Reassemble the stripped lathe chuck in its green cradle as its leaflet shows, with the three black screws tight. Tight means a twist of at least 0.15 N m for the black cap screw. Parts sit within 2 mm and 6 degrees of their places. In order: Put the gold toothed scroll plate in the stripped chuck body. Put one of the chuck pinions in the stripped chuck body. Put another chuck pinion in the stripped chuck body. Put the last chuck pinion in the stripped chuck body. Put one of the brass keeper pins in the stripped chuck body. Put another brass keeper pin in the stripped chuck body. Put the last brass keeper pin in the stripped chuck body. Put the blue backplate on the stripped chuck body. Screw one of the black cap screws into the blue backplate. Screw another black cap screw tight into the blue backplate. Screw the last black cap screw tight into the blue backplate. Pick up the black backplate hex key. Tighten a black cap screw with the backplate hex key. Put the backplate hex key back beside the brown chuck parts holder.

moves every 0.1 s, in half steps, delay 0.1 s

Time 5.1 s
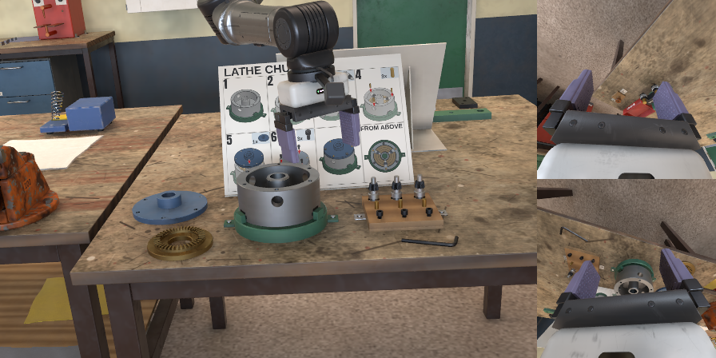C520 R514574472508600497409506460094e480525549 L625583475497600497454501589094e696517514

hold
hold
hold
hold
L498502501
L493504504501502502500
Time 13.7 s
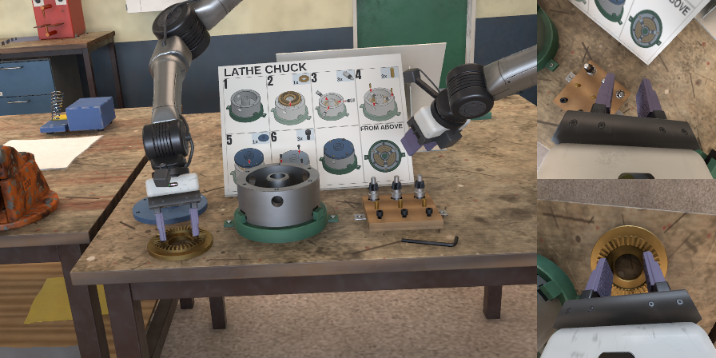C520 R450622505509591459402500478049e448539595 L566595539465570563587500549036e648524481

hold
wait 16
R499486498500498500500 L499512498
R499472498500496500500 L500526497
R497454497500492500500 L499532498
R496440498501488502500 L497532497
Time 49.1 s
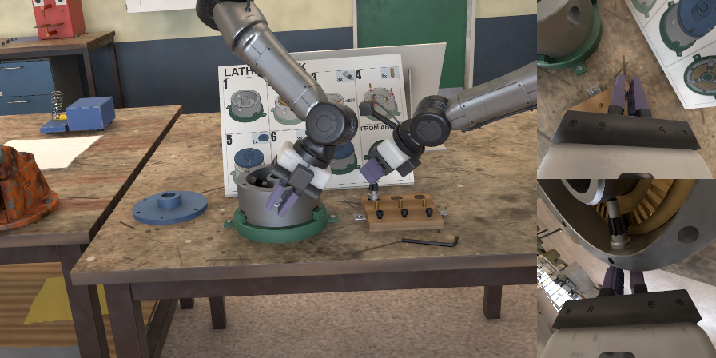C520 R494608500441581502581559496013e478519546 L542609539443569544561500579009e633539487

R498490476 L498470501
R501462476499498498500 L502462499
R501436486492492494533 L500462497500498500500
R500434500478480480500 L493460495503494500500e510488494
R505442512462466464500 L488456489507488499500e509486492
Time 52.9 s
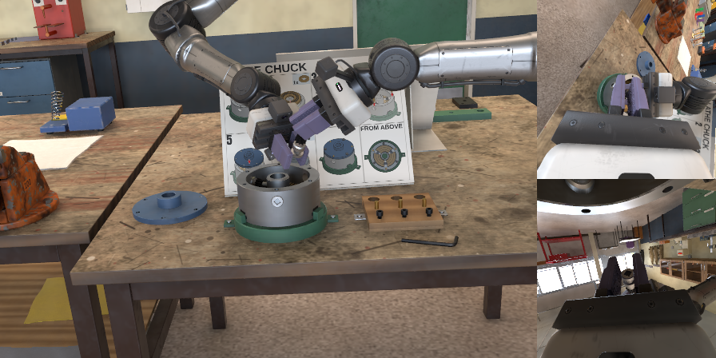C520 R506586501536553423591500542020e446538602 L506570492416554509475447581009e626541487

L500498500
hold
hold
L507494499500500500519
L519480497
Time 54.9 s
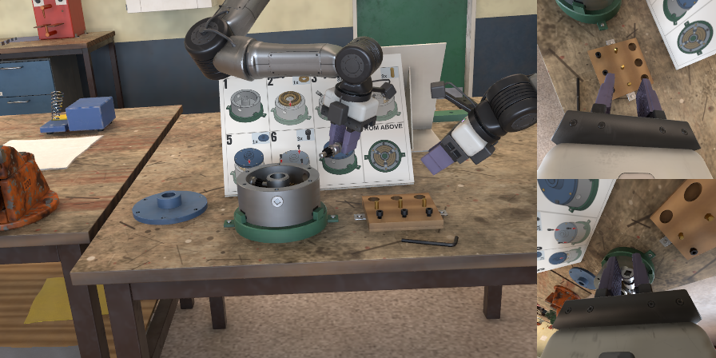C520 R530596542481595526566532432020e469545572 L569598518438566542554497584036e669527493

R492558506526532528500e535480452
R475542492514518517500e519476466 L500502500
R463518481506508508500e496472480 L497500500
R462504480e486478493
R469500482
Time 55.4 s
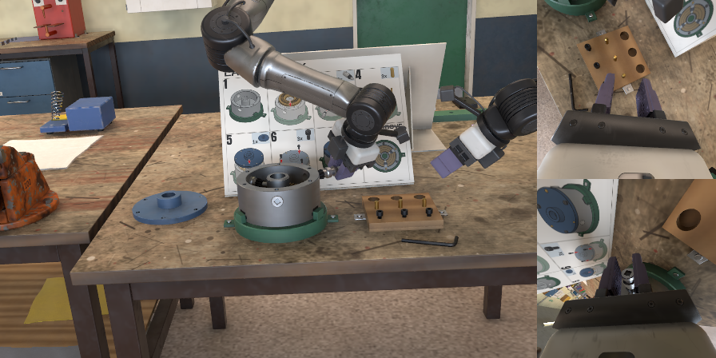C520 R527608544473581553538559429020e476539560 L573600519440567543558500581036e671527494

R474500488498500501500
R475500489
R477500491
R478500492
R481500495
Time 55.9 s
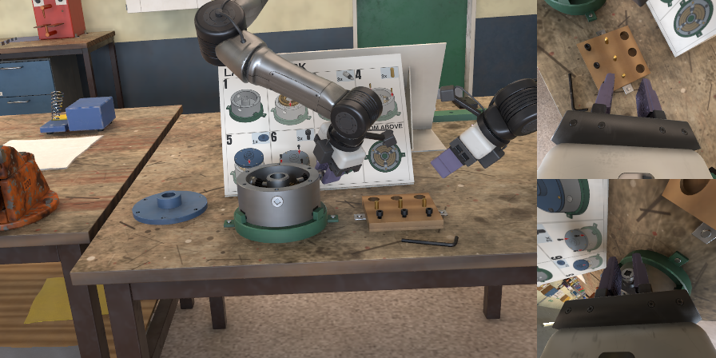C520 R521608539473581552538559428021e473536560 L573600519440567543558500581036e671527494

hold
hold
hold
R498500501500500500500
hold
hold
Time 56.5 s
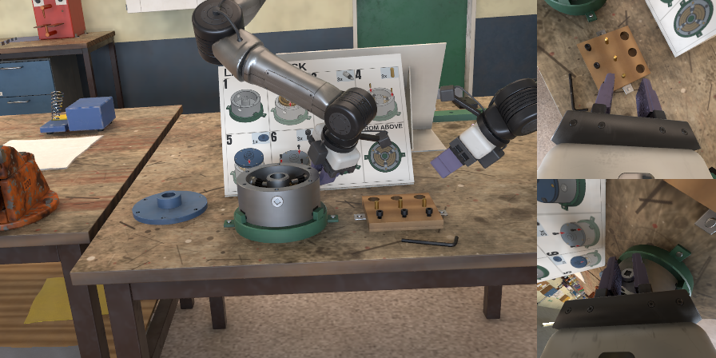C520 R518608538473581552538559428021e472536560 L573600519440567543558500581036e671527494

hold
R500500500
hold
hold
hold
R500500500500500500510
R500500500500500500506
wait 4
R501500502
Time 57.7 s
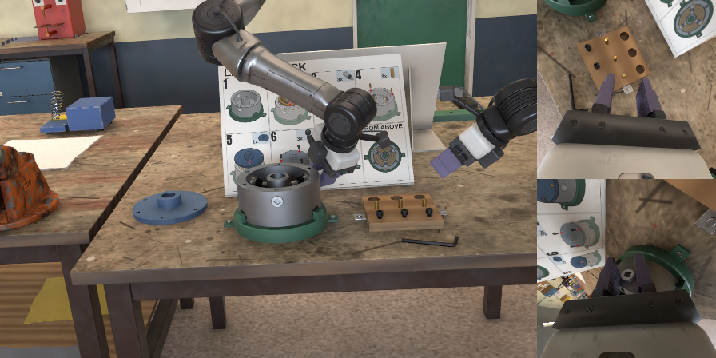C520 R518608538473581552538559428027e473536560 L573600519440567543558500581036e671527494

R509500508
R516500513
hold
R503500503
R500500500500500500486
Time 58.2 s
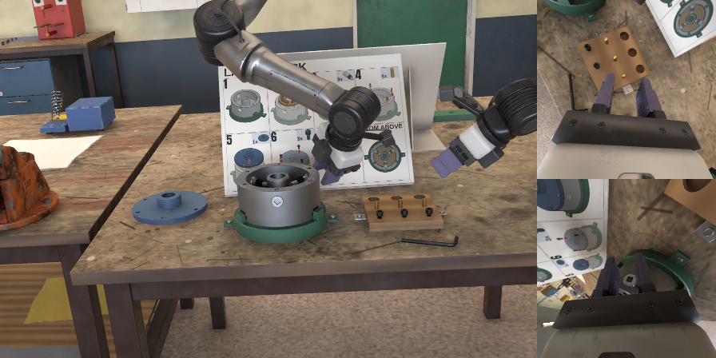C520 R521608540473581552538559428027e473536560 L573600519440567543558500581036e671527494

hold
hold
hold
hold
R496500498
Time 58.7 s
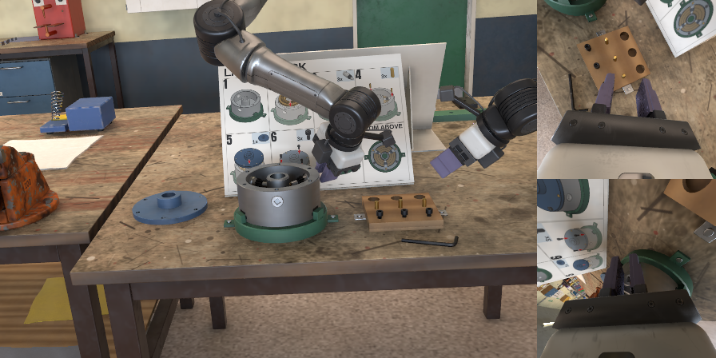C520 R521608540473581552538559428013e473537560 L573600519440567543558500581036e671527494

R492500496
R488500495
R488500495
R490500495
hold
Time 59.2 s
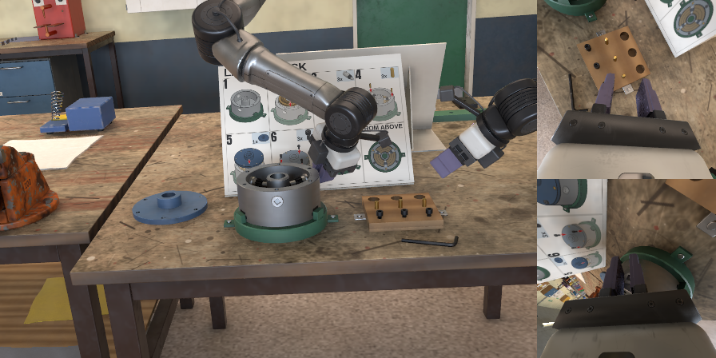C520 R518608539473581552538559428013e472536560 L573600519440567543558500581036e671527494

hold
R499500498
R512498505
R524490513
R522462510497504500500e490482495
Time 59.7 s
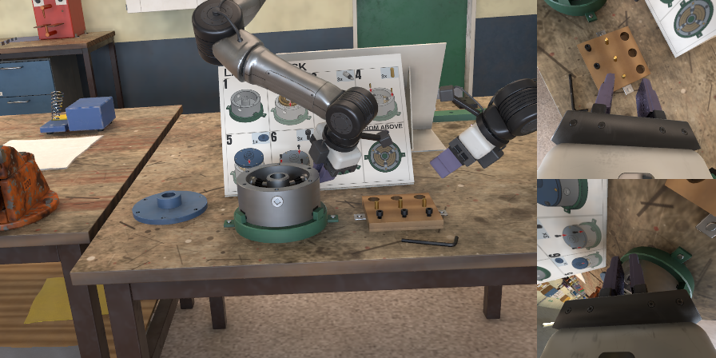C520 R520608540473581552538559428013e473536560 L573600519440567543558500581036e671527494

R503436500490512498540e467450491
R468448480475530492540e435446519
R442474468460546487540 L496502501499500498500
R432488463452554486540 L489512509495502491500
R432492463450556484540 L480522517489502483500
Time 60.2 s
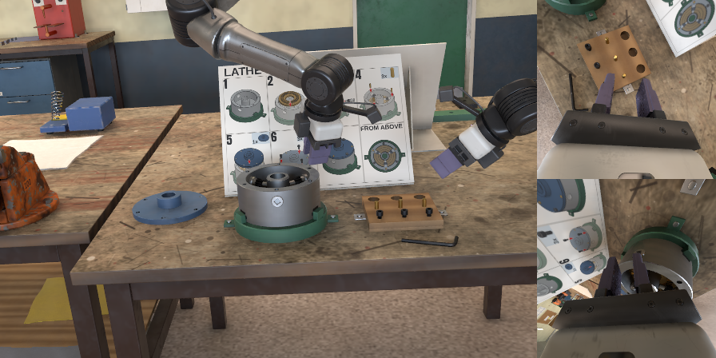C520 R514597536490593536519537409026e460527565 L573600520441568543559500581036e671526494

R429494466452556483540 L470534523481500474500
R421494472455554483536 L465542527477500467500
R409494491460548481500 L468538521480498473500
R398496510465544477500 L476528512483498480500
R398498528472538476500 L490516506490500488500
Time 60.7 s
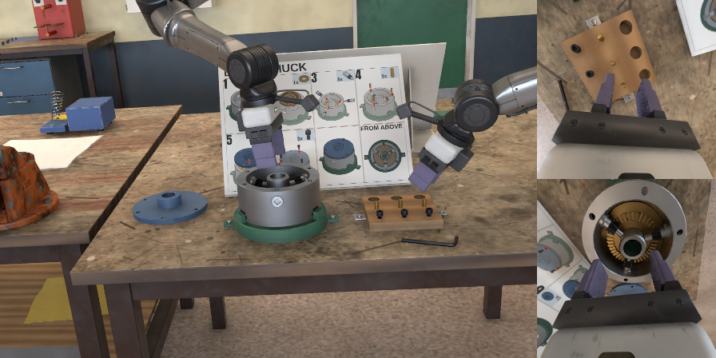C520 R492595530515599494474498404071e441524592 L565610525459586530559500581036e657535492

R397498539479532476500 L497506503
R400498543482528476500
R400500543482528476500
R400500543482528476500
R398498544482528476500
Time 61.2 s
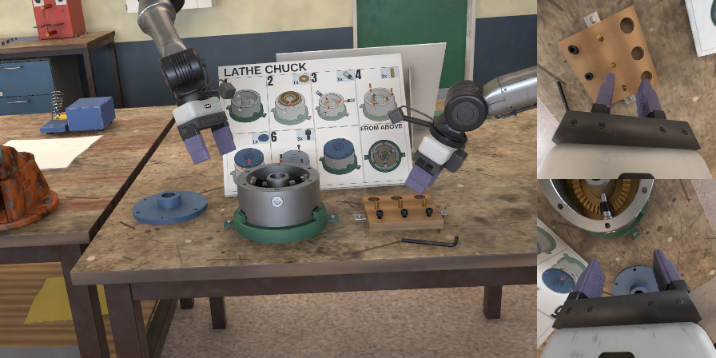C520 R464594540531590468444490417075e433518624 L564611526462589527559501581036e654538492

R401504541484528474500
R404516539482530473500
R431542527484528472500
R463566512485524473500
R490566501489518478500
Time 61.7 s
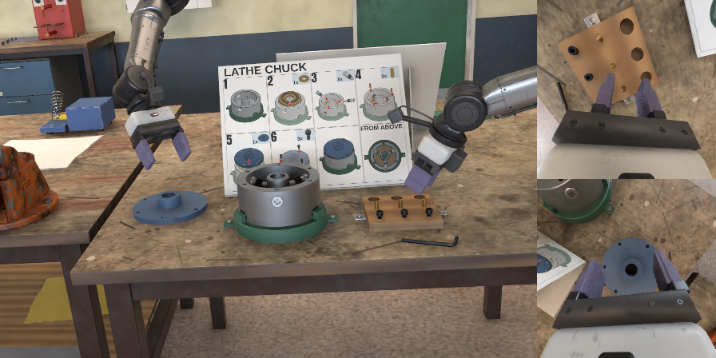C520 R440601550540574446423495437075e435518641 L564611526462588527559501581036e654538492

R500548500493510485500
R502524499496504493500
R502508499
hold
R503500500500500500500
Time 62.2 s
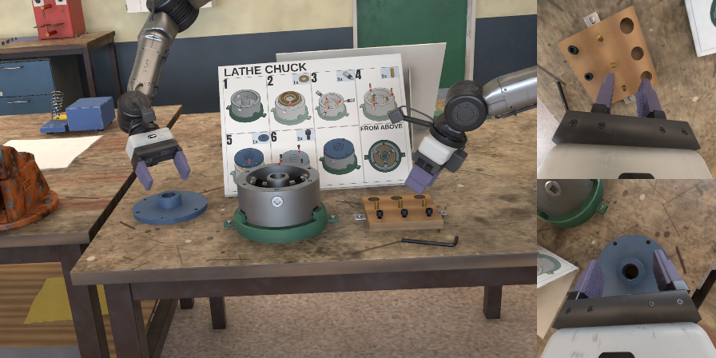C520 R439609550543567439418500443075e439527640 L564611526462589527559501581036e654538492

hold
R500500500
L500508500
L500522500
L501530502500500500464
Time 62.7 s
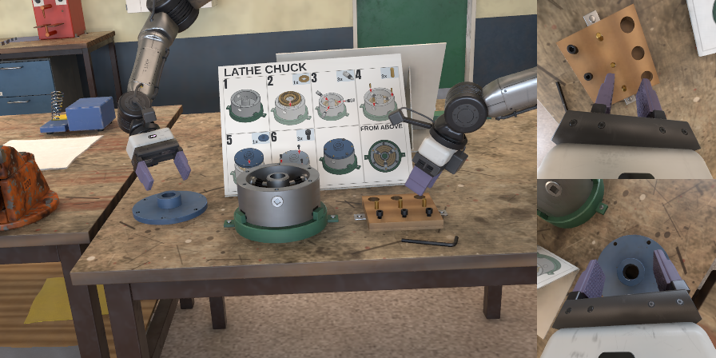C520 R439609550543567439418500443075e439527640 L564612526462589527559501581036e654538492

L501534502
L500526500
L500512500
hold
hold
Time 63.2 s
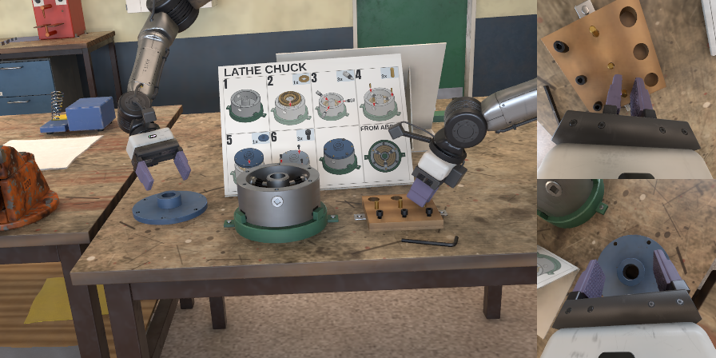C520 R439609550543567439418500443075e439527640 L564619526462588527559501581013e652541494

hold
hold
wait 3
L500500497
hold
hold
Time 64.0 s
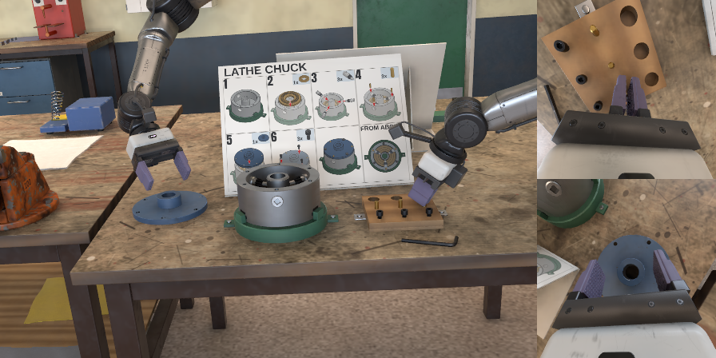C520 R439609550543567439418500443075e439528640 L564619526462588527559501581007e652541494

L502484499
L500470500
L500462500
L500460500e505480488
L496454501500498500500
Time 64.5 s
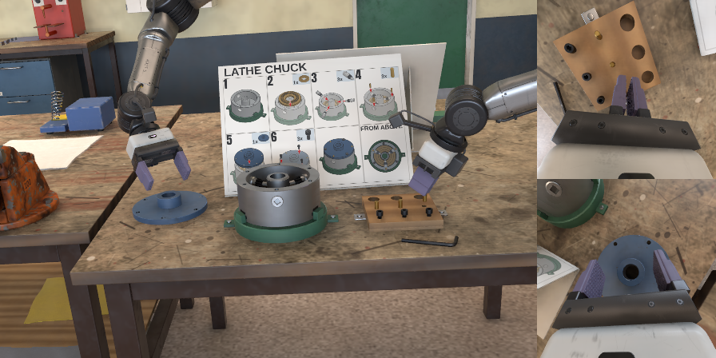C520 R439609550543567439418500443075e439528640 L564612526462589527559501581007e654539493

L490446501500496500500
L481426503502492499500
L467410504502490499500
L440418509500488500500
L412436514500486500500e418514480
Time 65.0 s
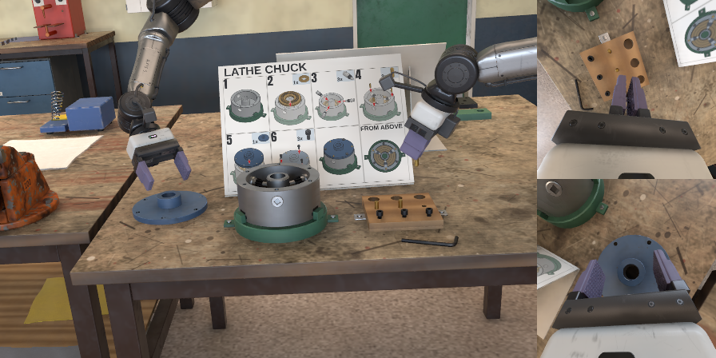C520 R440609550543567439418500443075e439528640 L559593526461589524553500585007e653534489

L390464519500486500500e392526486
L382490518498486501500e383534501
L381502520500486503500e383536513
L383506520501486502500e386532520
L392516518500488500500e397528527
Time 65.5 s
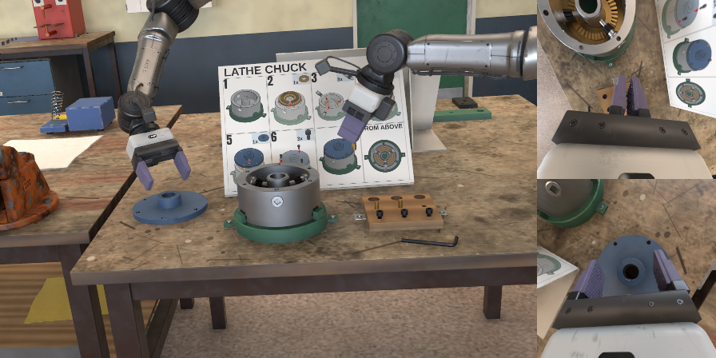C520 R439609550543567439418500443075e439528640 L528587532458589519541500591007e625541488

L405528515498488501500e412526532
L434534511498490501500
L464534507
L488522502500498500500
hold
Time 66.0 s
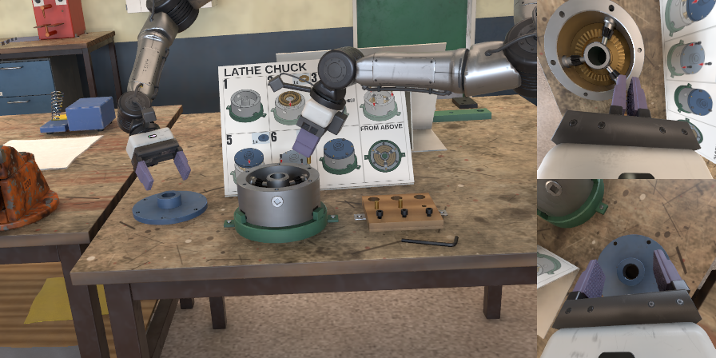C520 R439609550543567439418500443075e439528640 L509594535456589515534500594007e604548495

L502502499
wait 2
L500500500
L500502500
L500508500
L500512500
L500510500
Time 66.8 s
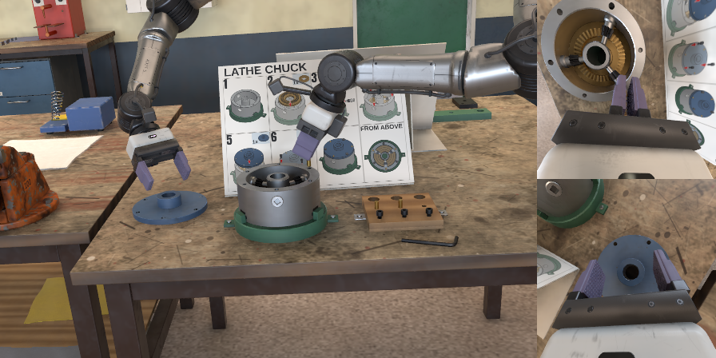C520 R439609550543567439418500443075e438528640 L509595535456589515534500594007e604549496

L500510500
L500510500
L500510500
L500512500
L500510500
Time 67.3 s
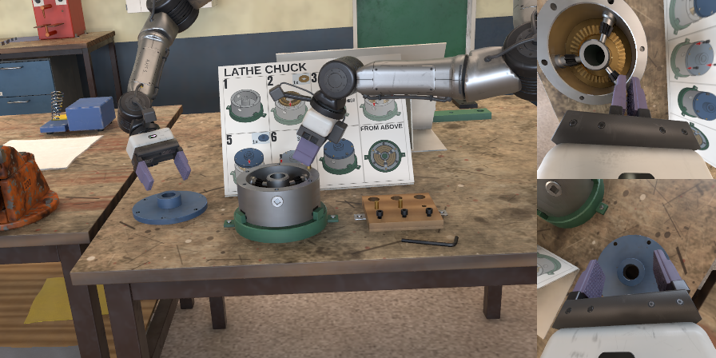C520 R439609550543567439418500443075e438528640 L509598535456589515534500594007e605550497

hold
hold
hold
L500502500501500502510
L500502500501500502507
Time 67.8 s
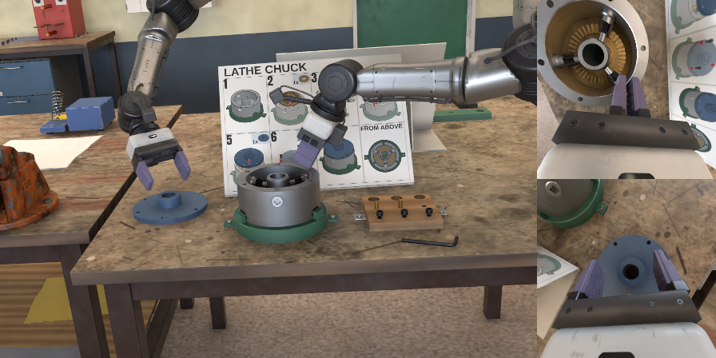C520 R439609550543567439418500443075e439528640 L509599535456589516534500594007e605550497

hold
hold
hold
hold
L500488500498500501522
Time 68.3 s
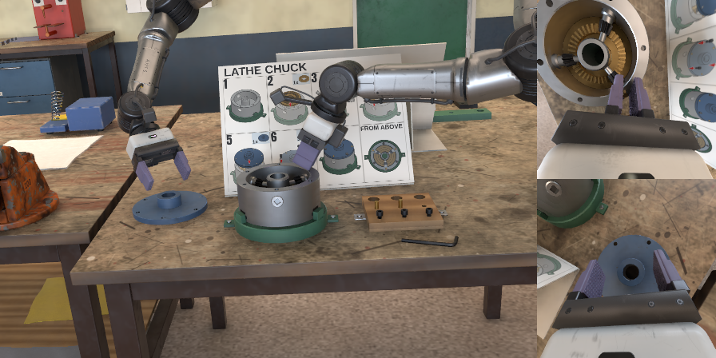C520 R439609550543567439418500443075e439528640 L509599535456588516534500594014e605550497

L504472499501504504500
L525462495505510506500
L555462488508514509500
L582470483507516512500
L600484479509518514500
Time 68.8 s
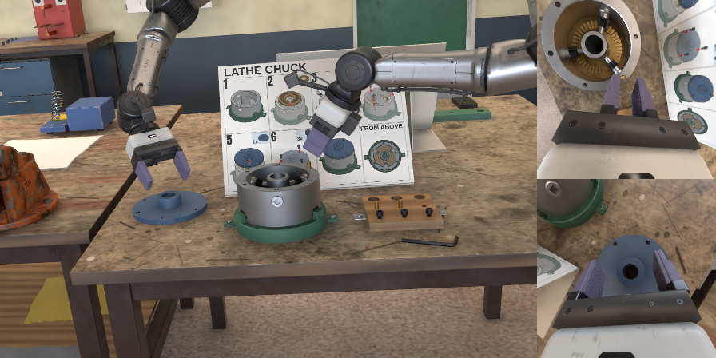C520 R439609550543567439418500443075e439528640 L517591533452585523541499591026e612547493

L605496479509518514500e621464479
L608500479509516514500e619458486
L604514478509518514500
L594536481510520515500
L568556487510518515500
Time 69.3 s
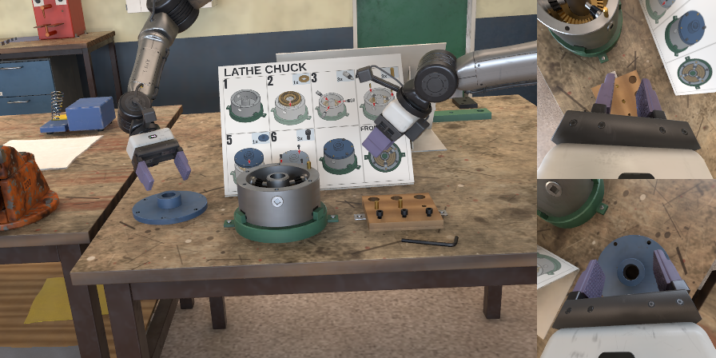C520 R440609550543567439418500443075e439528640 L546592527447576538556498583036e644537488

L535576494509514514500
L510576499505512512500
L500558503502508509500
L501532502502506506500
L502514499501502502500
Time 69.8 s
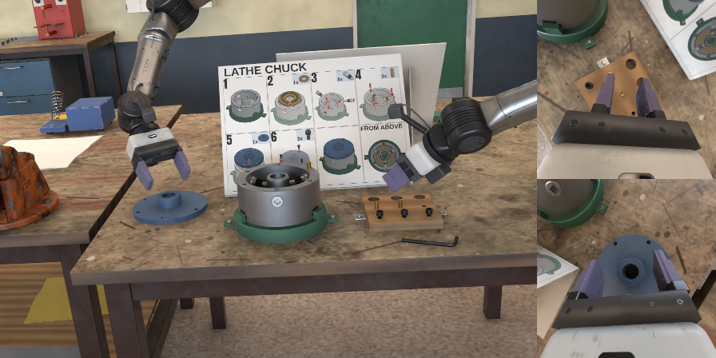C520 R439609550543567439418500443075e439528640 L553609526443567548565500576036e651539491

hold
hold
hold
L500514500
L500528500500502500464
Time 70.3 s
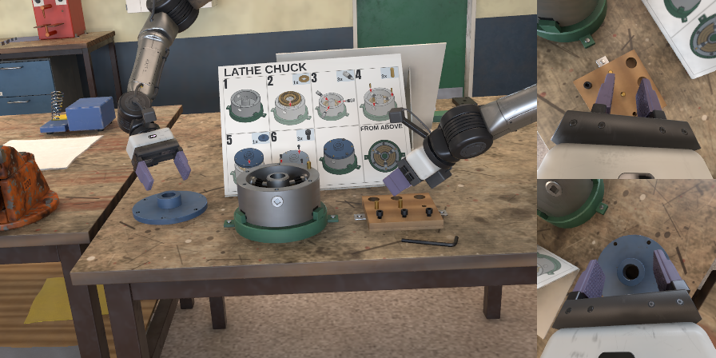C520 R439609550543567439418500443075e439528640 L553610526443567549565500576036e650540492

L498534501
L498532501500500500500
L500520500
hold
hold
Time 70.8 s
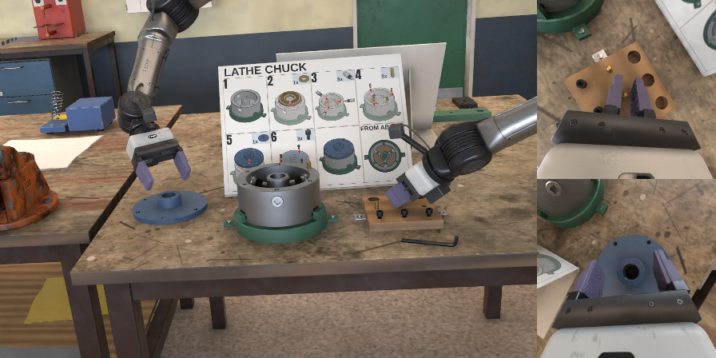C520 R439609550543567439418500443075e439528640 L553618526444567549566500575011e648544495

hold
hold
hold
L500484500
L500470500
L502464499e504476483
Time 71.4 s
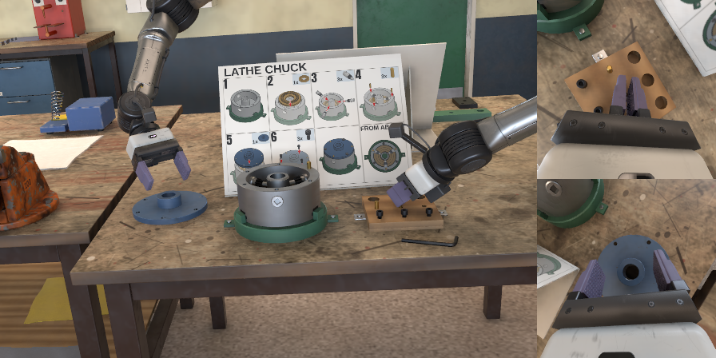C520 R439609550543567439418500443075e439528640 L553616527444567549566500575007e649544494

L500464500
L496460501500498500500
L492454499500494500500
L485438494499488498500
L475420492499482498500
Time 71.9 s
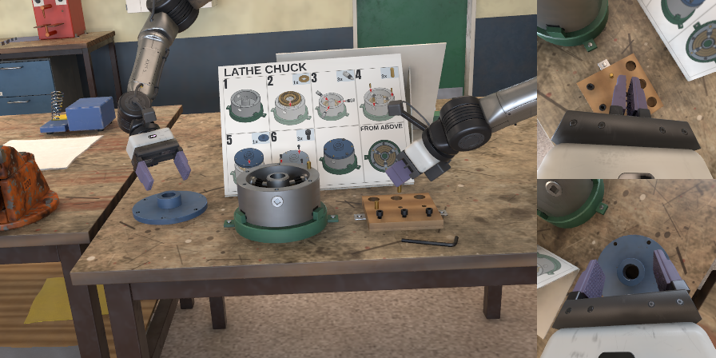C520 R439609550543567439418500443075e439528640 L552605526443567547564500577007e650538490

L455416483499476498500
L432426479502472499500
L407452474500472500500
L395478471500472500500
L389494468501472502500
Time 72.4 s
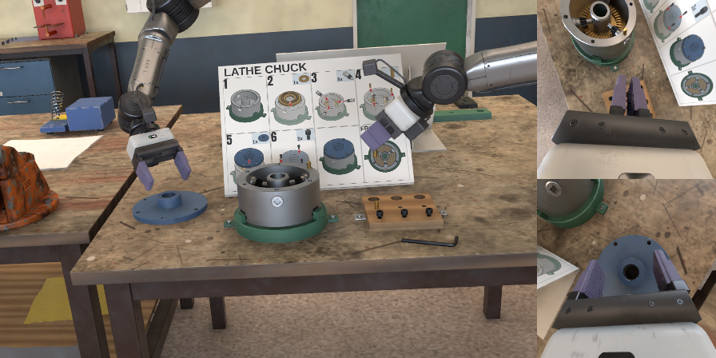C520 R440609550543567439418500443075e439528640 L537586521435568533545500589007e645537488

L391502467500474500500
L391506467498474501500e408532515
L392510468498474501500
L402520470500474500500
L418530475501478502500
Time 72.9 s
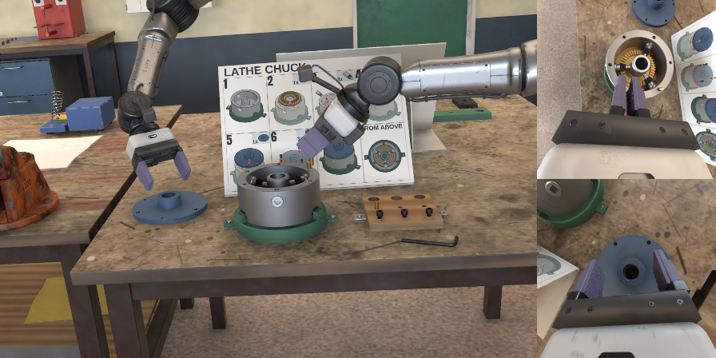C520 R439609550543567439418500443075e439528640 L507586512428568516522500598007e620546492

L443534482500484503500
L468532490498488501500
L489522496
hold
hold
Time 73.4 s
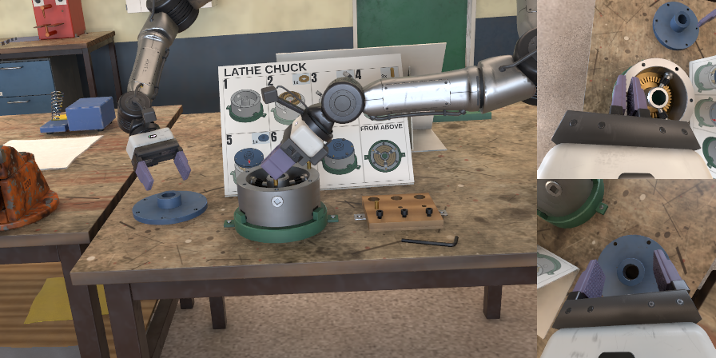C520 R439609550543567439418500443075e439528640 L493593508426567506508500600007e608552499

L500502500
hold
L500506500
L500510500
L500512500
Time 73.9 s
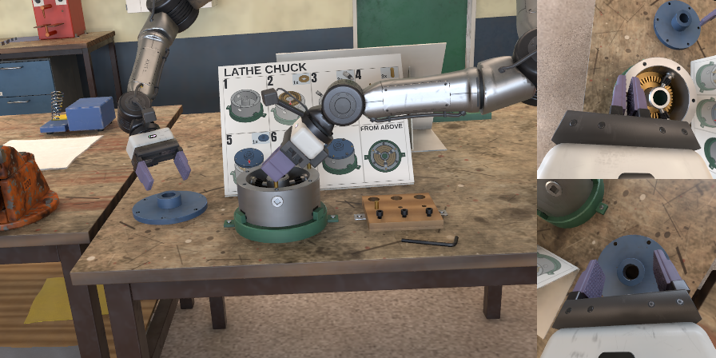C520 R439609550543567439418500443075e439528640 L493594508426567506508500600007e608552499

L500510500
L500512500
L500516500
L500514500
R500500500 L500508500
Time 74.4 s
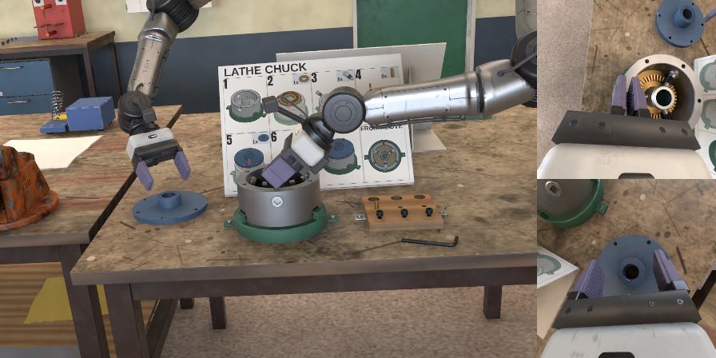C520 R439609550543567439418500443075e439528640 L493597508426567506509500600007e608553500

L500506500
hold
hold
L500502500500500500510
L500502500500500500507
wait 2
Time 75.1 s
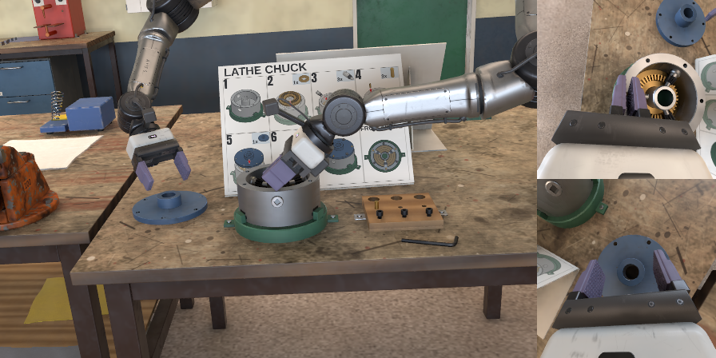C520 R439609550543567439418500443075e439528640 L493598508426567506509500600007e608554500

hold
hold
L501498502500500500523
L504482505500508500500
L514464507500516497500
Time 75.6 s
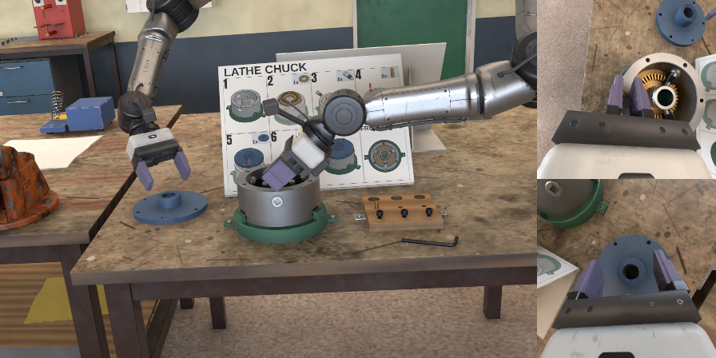C520 R439609550543567439418500443075e439528640 L493598509426567507509500600014e608554500

L543460514499528496500e528450450
L577466529499540496500
L602482537500544497500
L611494542502544499500
L614500545502542499500
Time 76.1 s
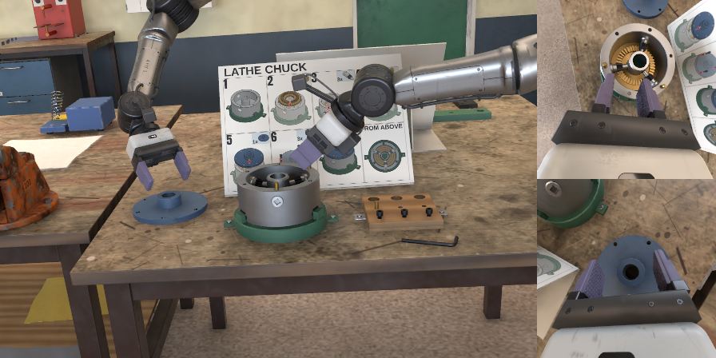C520 R440609550543567439418500443075e439528640 L511590515434569529540500592036e618542489

L613504544502542499500
L609520542500548500500
L600542538501552502500
L567568527504548502500
L531584515505540503500
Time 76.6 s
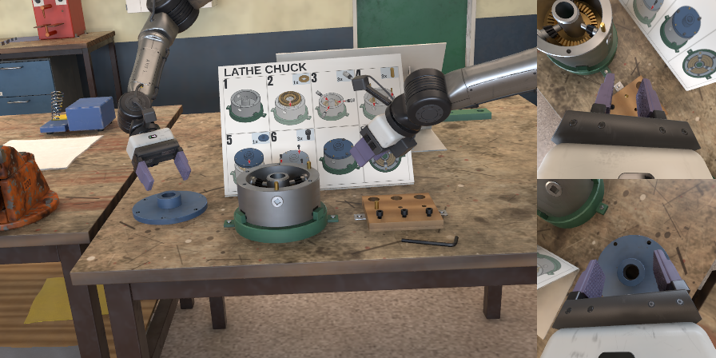C520 R440609550543567439418500443075e439528640 L540596526452569554575500566036e637536486

L509572508505528503500
L503548503501518502500
L503526500500510500500
hold
hold
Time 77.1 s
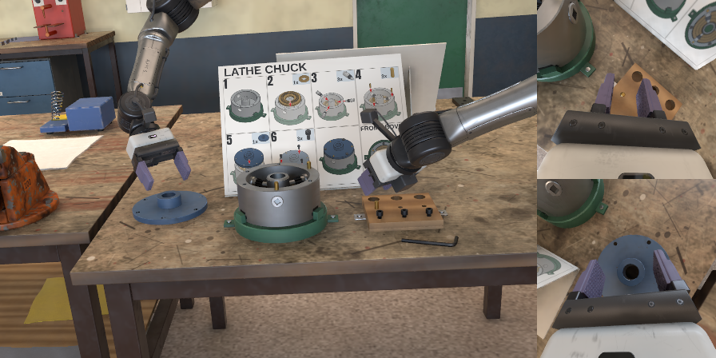C520 R439609550543567439418500443075e439528640 L542610528462566565587500550036e633544490

hold
L499516498
L499530498500500500464
L501534502
L501530502
L500518500
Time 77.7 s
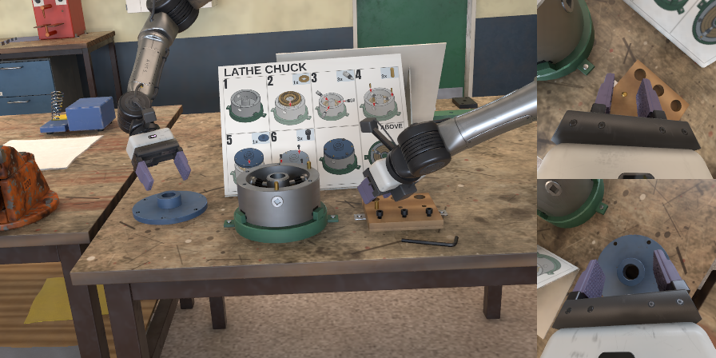C520 R439609550543567439418500443075e439528640 L542615527462566565587500550036e632547492

L499506498
hold
hold
hold
hold
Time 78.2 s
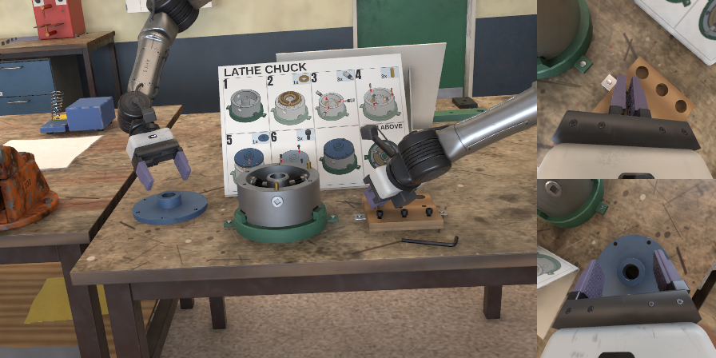C520 R440609550543567439418500443075e439528640 L542617527462566565587500550007e631548493

L500486500
L500470500
L500464500
L500462500
L497460500500496500500
